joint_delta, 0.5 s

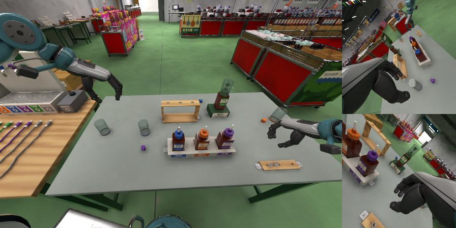R joints 110 79 -110 115 78 -45 18, 487 -340 952, 0 1 -100, 92 38 0, 24, tips 15 27 125, 24 66 125, 6 66 125. L joints 125 79 -99 112 115 -69 -22, 437 309 1093, 0 0 -100, -57 82 0, 44, tips 15 -17 124, 24 -77 125, 7 -76 125. Torso joints 283. Base. Head 12 45. Camera 158 17 1341, 70 15 -70, 21 -98 0

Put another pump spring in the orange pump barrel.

R406570460468417615514499t500500500i500500500m500500500 L500500500500500500500501t500500500i500500500m500499500 B500500500
